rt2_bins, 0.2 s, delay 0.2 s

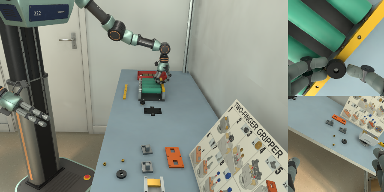R 387 -327 1003, 71 42 -56, 68 -60 41, 126, tips 0 -75 146, 12 74 147, -12 74 147. L 489 542 873, 0 0 -100, 48 88 0, 29, tips 0 25 129, 12 -21 131, -12 -21 131. Base. Camera 989 -797 1406, -39 83 -41, 90 44 3

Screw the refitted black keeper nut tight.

0 128 128 128 128 128 128 0 128 128 128 128 128 128 128 128 128 128 128 128 128 128 209 190 128 128 128 128 128 128 128 128 128 128 128 128
